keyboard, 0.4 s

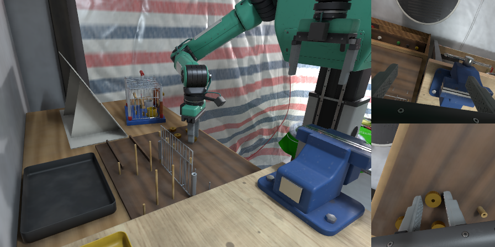R 34 359 742, 1 100 0, -36 0 -93, 34. L 313 104 568, 0 100 0, 59 0 -81, 110. Base. Camera 387, 1 39 92, 100 -2 0

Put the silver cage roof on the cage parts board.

R> a9 r35 w10 e2
